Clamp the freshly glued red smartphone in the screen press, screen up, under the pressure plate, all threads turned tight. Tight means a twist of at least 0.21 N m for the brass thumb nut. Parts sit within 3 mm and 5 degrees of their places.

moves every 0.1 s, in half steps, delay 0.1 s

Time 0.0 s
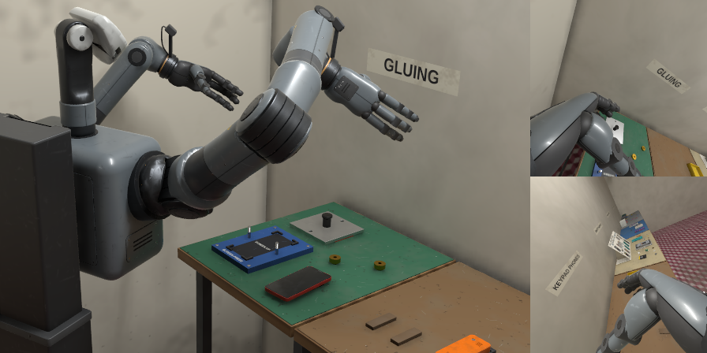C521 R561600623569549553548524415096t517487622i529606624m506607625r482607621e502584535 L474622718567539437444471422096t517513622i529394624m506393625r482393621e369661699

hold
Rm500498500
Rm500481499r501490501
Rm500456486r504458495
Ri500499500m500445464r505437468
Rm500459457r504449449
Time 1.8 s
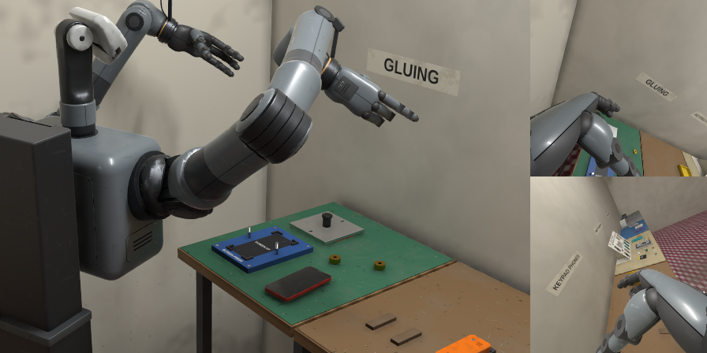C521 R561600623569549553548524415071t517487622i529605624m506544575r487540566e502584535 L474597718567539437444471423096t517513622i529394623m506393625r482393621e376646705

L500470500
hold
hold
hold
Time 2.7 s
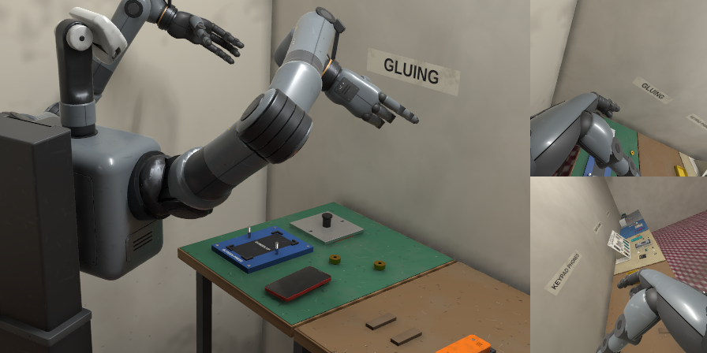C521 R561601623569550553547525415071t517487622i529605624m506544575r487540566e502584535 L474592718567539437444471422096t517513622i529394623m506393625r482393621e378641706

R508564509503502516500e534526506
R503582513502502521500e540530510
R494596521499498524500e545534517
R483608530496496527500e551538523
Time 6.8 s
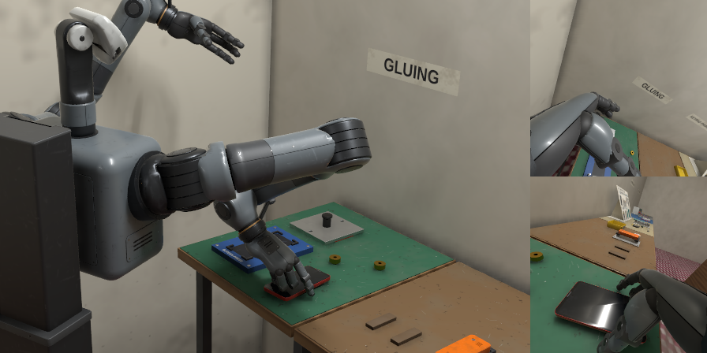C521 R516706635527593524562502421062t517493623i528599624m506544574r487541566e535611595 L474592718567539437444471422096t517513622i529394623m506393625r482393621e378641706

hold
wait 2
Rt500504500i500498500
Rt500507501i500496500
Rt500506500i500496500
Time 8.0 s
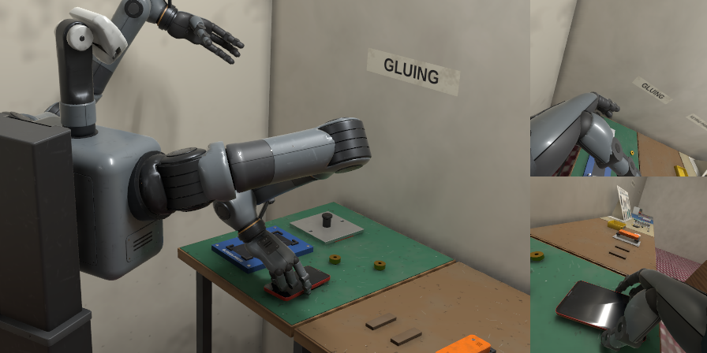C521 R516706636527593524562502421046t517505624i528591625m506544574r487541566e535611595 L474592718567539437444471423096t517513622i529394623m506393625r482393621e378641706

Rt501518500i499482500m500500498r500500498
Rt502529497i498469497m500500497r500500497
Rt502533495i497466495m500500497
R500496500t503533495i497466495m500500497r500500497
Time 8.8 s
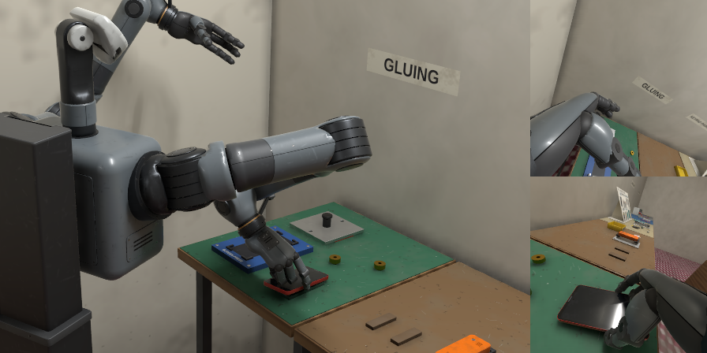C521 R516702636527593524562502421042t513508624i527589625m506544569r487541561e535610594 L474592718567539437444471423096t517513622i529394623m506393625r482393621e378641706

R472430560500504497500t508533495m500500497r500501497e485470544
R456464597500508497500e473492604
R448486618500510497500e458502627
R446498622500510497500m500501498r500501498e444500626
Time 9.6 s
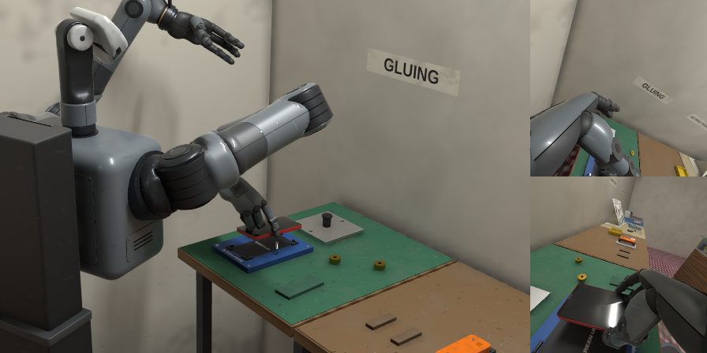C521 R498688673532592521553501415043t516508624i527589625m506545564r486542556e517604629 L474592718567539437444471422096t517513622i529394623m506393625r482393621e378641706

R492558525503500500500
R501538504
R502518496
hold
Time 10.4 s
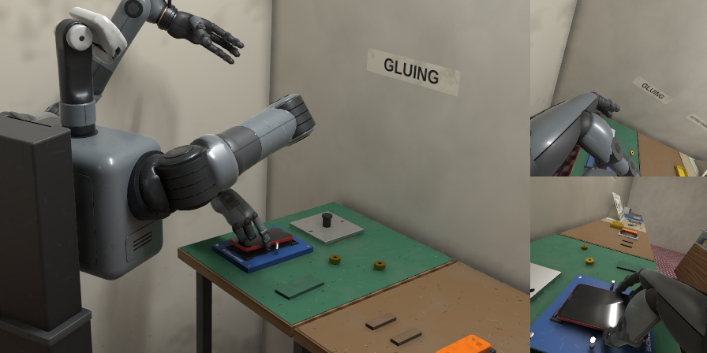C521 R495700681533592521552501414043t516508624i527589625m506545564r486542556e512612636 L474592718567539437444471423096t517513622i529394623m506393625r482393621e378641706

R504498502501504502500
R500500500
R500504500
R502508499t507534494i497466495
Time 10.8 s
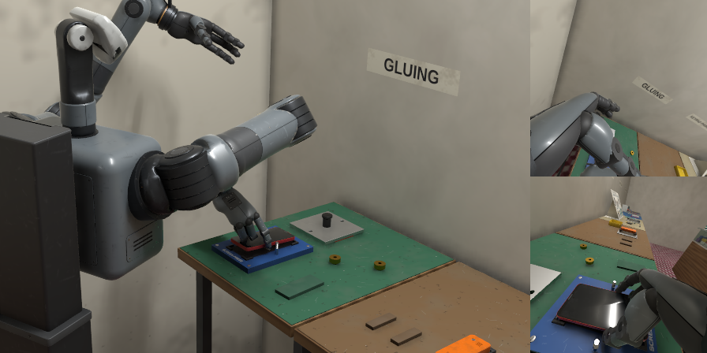C521 R496700681532592521549503413043t516508624i527589625m506545564r486542556e512613636 L474592718567539437444471423096t517513622i529394623m506393625r482393621e378641706

R500508500
R499508498
R499506498
hold
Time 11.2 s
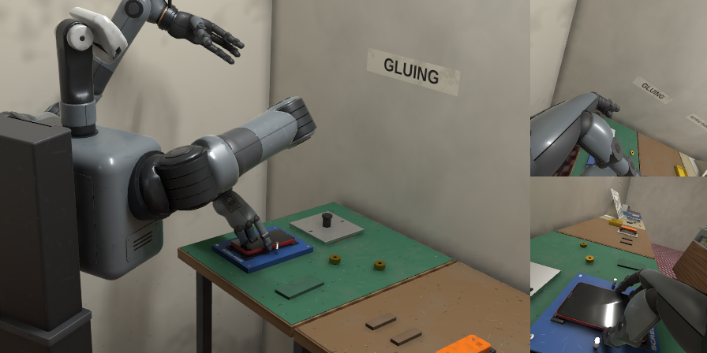C521 R496702681532592521549503413043t517508624i527589625m506545564r486542556e512614636 L474592718567539437444471423096t517513622i529394623m506393625r482393621e378641706

R500498500
hold
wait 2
R500492500
R500484500
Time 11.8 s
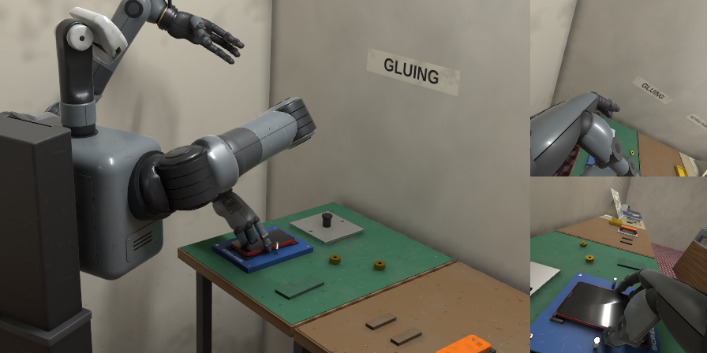C521 R496703681532592521550503413043t518508624i527589625m506545564r486542556e512614636 L474592718567539437444471423096t517513622i529394623m506393625r482393621e378641706

hold
R499494498
hold
hold
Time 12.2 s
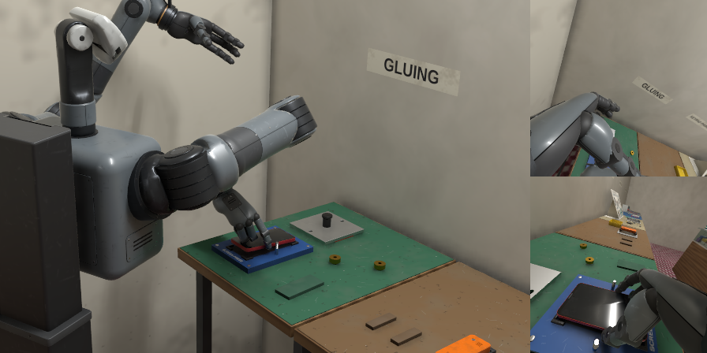C521 R496701681532592521550503413043t518508624i527589625m506545564r486542556e512613636 L474592718567539437444471423096t517513622i529394623m506393625r482393621e378641706

R499498498502498499500
R497498497502496499500
R499502498
R500506500
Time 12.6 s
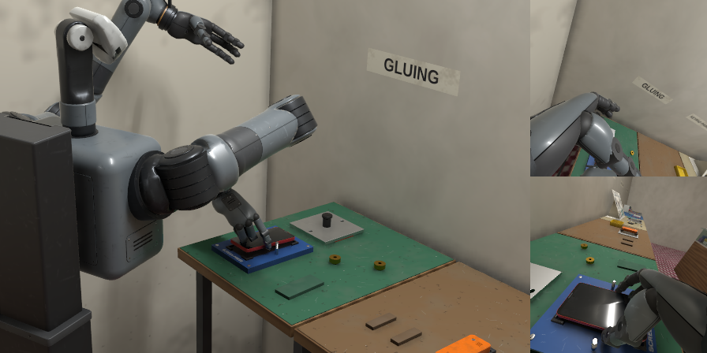C521 R496701681532592522551503414043t518508624i527589625m506545564r486542556e512613636 L474592718567539437444471423096t517513622i529394623m506393625r482393621e378641706

R500510500
R500510500
hold
R499500498t504533494
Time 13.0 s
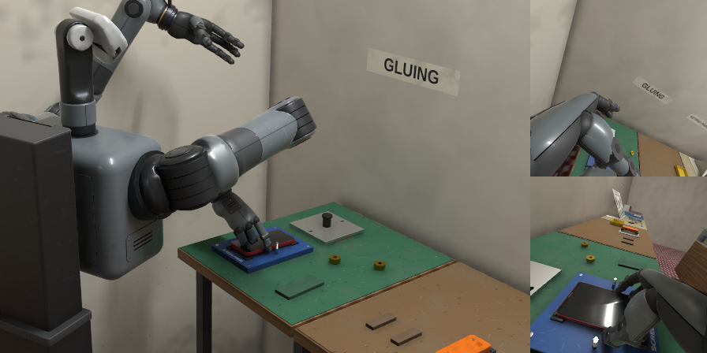C521 R496703681532592522551503414043t518508624i527589625m506545564r486542556e512614636 L474592718567539437444471423096t517513622i529394623m506393625r482393621e378641706

hold
hold
R500490500
R500484500
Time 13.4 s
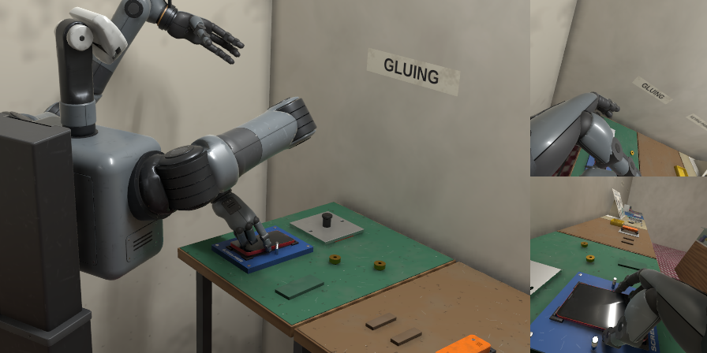C521 R496703681532592522551503414043t516508624i527589625m506545564r486542556e512614636 L474592718567539437444471423096t517513622i529394623m506393625r482393621e378641706

R497488500
hold
R500498500
hold
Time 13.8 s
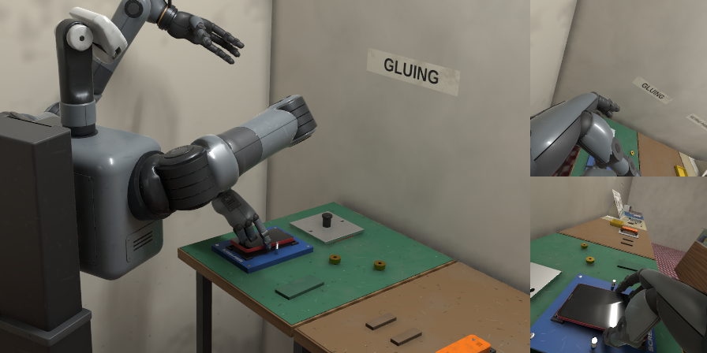C521 R496701681532592522551503414043t516508624i527589625m506545564r486542556e512613636 L474592718567539437444471423096t517513622i529394623m506393625r482393621e378641706

hold
hold
R500496500498502501500
hold
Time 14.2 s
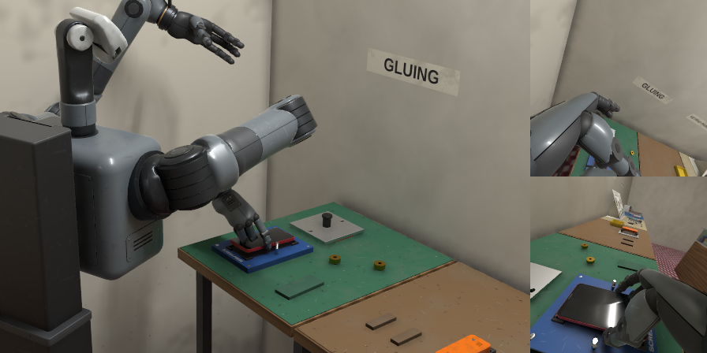C521 R496701681532592522551503414043t516508624i527589625m506545564r486542556e512613636 L474592718567539437444471423096t517513622i529394623m506393625r482393621e378641706

R502500499498502501500
R502506499
R500510500
R499510498
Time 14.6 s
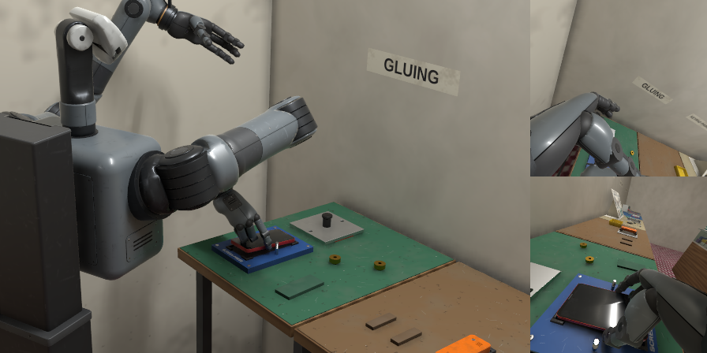C521 R496702681531593521550503413043t516508624i527589625m506545564r486542556e513613636 L474592718567539437444471423096t517513622i529394623m506393625r482393621e378641706

Rt507533495
hold
hold
R500500500t503517499i498482499
Rt499500500i500500501
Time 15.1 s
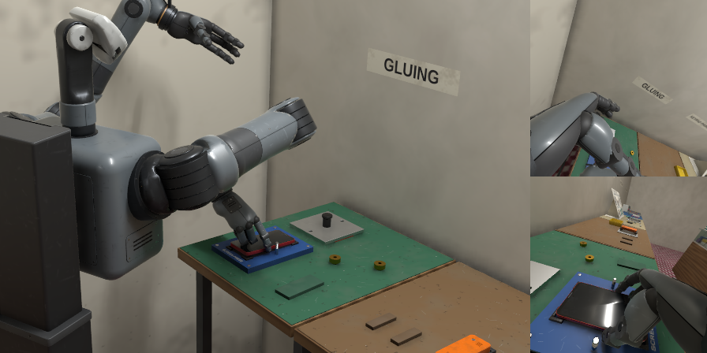C521 R496703681531593521550503413043t517508624i527589625m506545564r486542556e512614636 L474592718567539437444471423096t517513622i529394623m506393625r482393621e378641706

Rt499499500i500501500
Rt500499500i500501500
Rt500499500i500501500
Rt500498500i500503500
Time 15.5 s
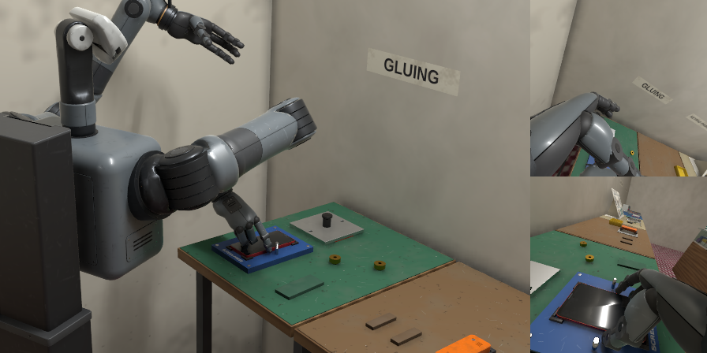C521 R496703681531593521550503413047t516505624i528591625m506545564r486542556e512614636 L474592718567539437444471423096t517513622i529394623m506393625r482393621e378641706

Rt501490500i501508500m500499504r500499504
Ri501506500m500499507r500498506
Ri500502500m500499507r500498507
Rt500498500m500500506r500499506
R497492500m500500504r500500504
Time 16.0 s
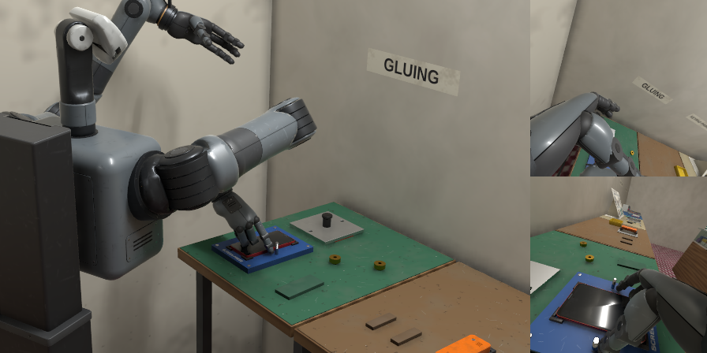C521 R496703681531593521550503413059t517496624i528598625m506544570r487540562e512614636 L474592718567539437444471423096t517513622i529394623m506393625r482393621e378641706

R495480497m500500503r500500503
R489460491
R484438487
R484436487
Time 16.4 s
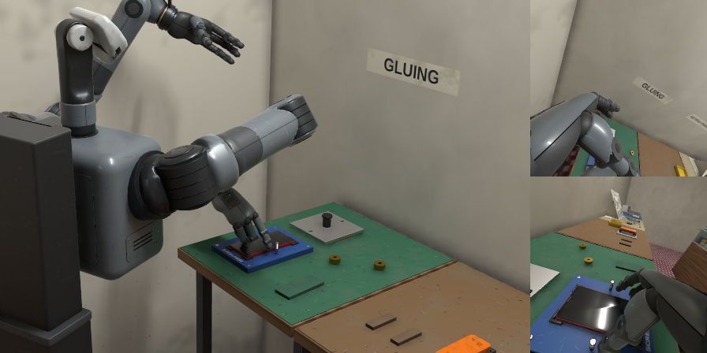C521 R495698680531593521550503413059t517495624i528597625m506543574r487540566e513612635 L474592718567539437444471423096t517513622i529394623m506393625r482393621e378641706

R487452490e498466491
R492472494e493470495
Re496484498
R500498500
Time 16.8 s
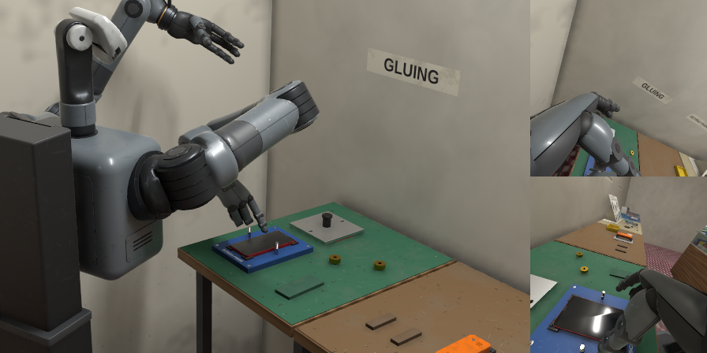C521 R492687678531593521550503413059t517495624i528597625m506543574r487540567e513604633 L474592718567539437444471423096t517513622i529394623m506393625r482393621e378641706

hold
hold
Ri500501499m500500501
Rt500498500i500503500m500501512
Rt500495499i501506499m500515534
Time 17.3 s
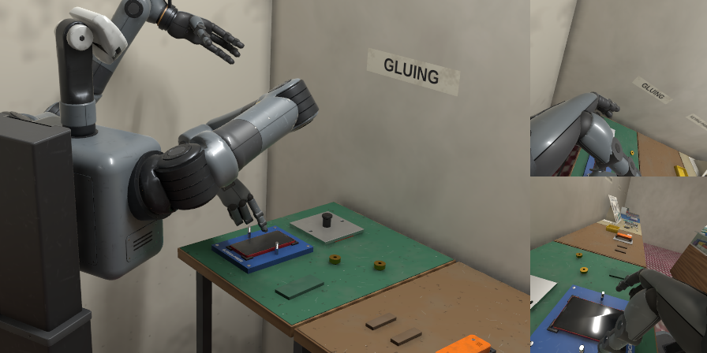C521 R492687678531593521550503413059t517495624i528597625m506543575r487540567e512604633 L474592718567539437444471423096t517513622i529394623m506393625r482393621e378641706

Rt500493498i501507498m500537545
Rt500494498i501506498m500558535
Rm500542517
Rm500527502
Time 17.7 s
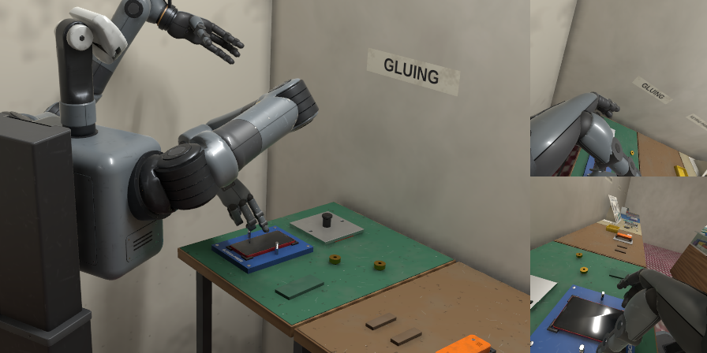C521 R492687678531593521550503413086t517489622i529605624m506578622r487540567e512604633 L474592718567539437444471423096t517513622i529394623m506393625r482393621e378641706

Rm500512499
hold
hold
hold
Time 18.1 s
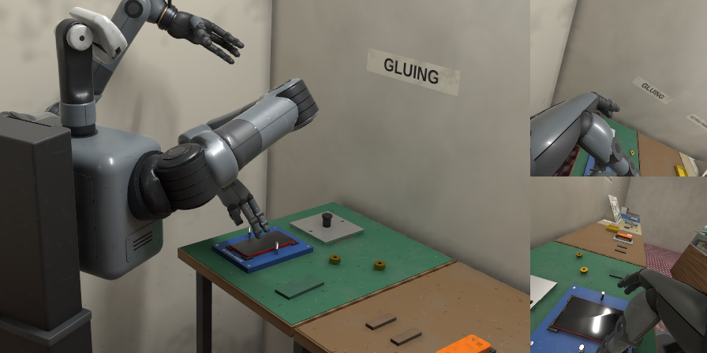C521 R492687678531593521550503413096t517487622i529607623m506606625r487540567e512604633 L474592718567539437444471423096t517513622i529394623m506393625r482393621e378641706

hold
R508488506t500507502i499495502m500499500
R520480514500498500500t500514502i499488502m500493500
R545484535502494499500t500518502i498484502m500488500
R572494554502492496500t500513500i499489500m500488500
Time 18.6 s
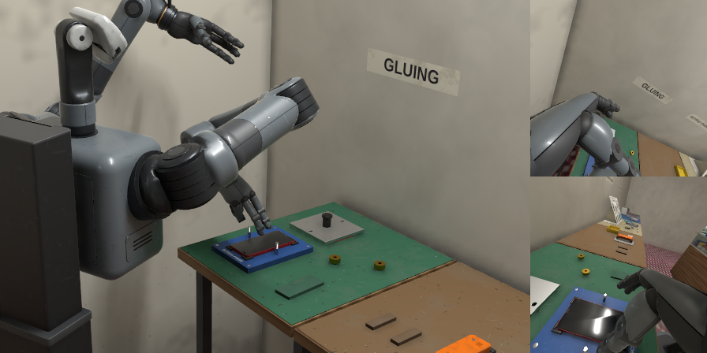C521 R494685679531593521550503414093t517493623i529601625m506605625r487540567e513603632 L474592718567539437444471423096t517513622i529394623m506393625r482393621e378641706

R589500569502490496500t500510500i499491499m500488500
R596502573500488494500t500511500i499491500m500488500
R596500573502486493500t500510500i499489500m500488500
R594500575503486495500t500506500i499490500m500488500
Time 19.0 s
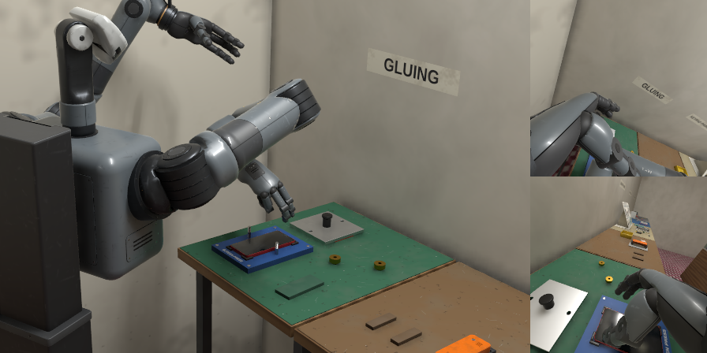C521 R512685693532592524556501417061t517510624i527586625m506589625r487540567e513604632 L474592718567539437444471422096t517513622i529394623m506393625r482393621e378641706

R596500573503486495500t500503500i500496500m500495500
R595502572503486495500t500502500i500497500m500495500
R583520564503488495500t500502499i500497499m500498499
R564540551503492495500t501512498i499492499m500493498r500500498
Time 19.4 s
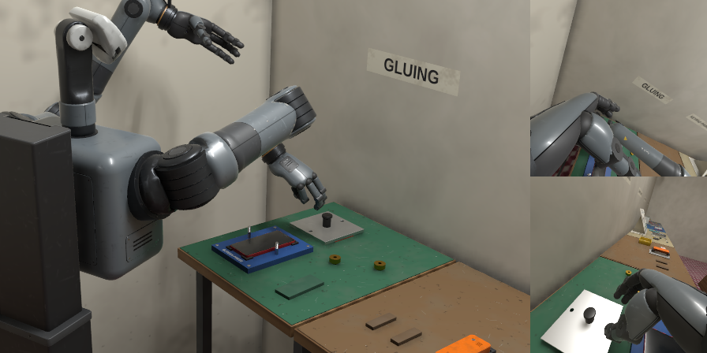C521 R533685709533590528564501423046t517516624i526577625m506578625r487540567e511609636 L474592718567539437444471422096t517513622i529394623m506393625r482393621e378641706

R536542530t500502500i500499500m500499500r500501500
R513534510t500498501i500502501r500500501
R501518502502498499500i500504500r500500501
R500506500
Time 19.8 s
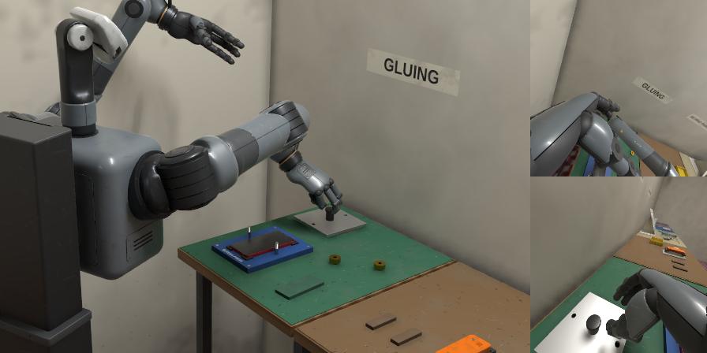C521 R542693716533589530567500425038t517520623i526574625m506575624r487541566e508618640 L474592718567539437444471422096t517513622i529394623m506393625r482393621e378640706

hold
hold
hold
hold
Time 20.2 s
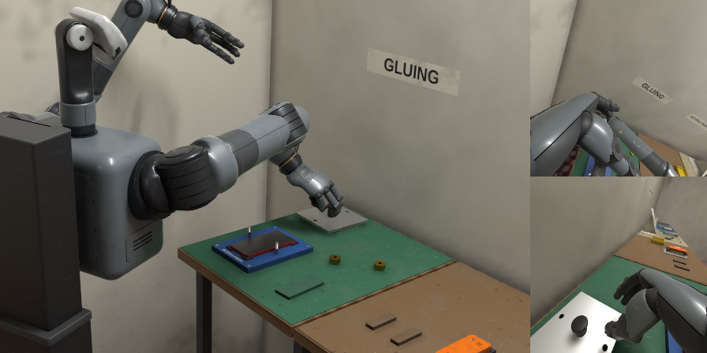C521 R542693716533589530567500426042t517518624i526576624m506576625r487540567e508618640 L474592718567539437444471422096t517513622i529394623m506393625r482393621e378641706

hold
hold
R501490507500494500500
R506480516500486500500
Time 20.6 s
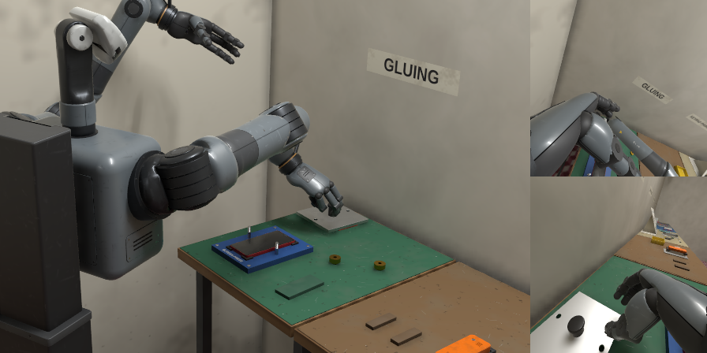C521 R542693716534589530567500426042t517518624i526576624m506576625r487540567e508618640 L474592718567539437444471423096t517513622i529394623m506393625r482393621e378641706

R514476538500470500500
R519482557500458500500
R522496563500454500500
R521514559500458500500
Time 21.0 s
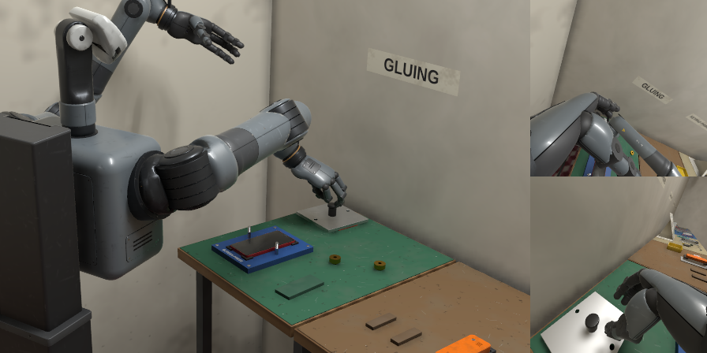C521 R544689724527589536581500441042t517518624i526576624m506576625r487540567e508616640 L474592718567539437444471422096t517513622i529394623m506393625r482393621e378641706

R514524538500472500500
R506526516
R500516503503496500500
hold
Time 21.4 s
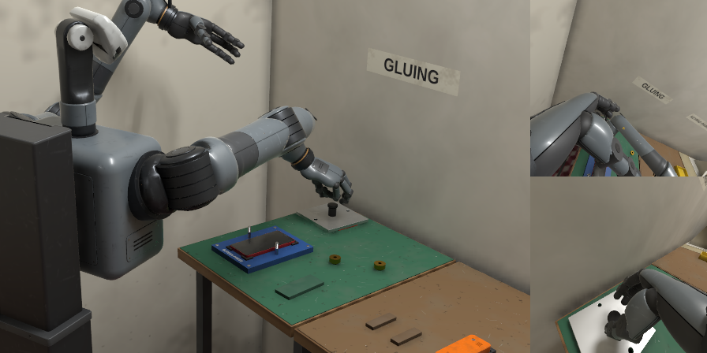C521 R547693733519589541591500459042t517518624i526576624m506576625r487540567e507621641 L474592718567539437444471422096t517513622i529394623m506393625r482393621e378641706

hold
R502500499
hold
hold
R502512499
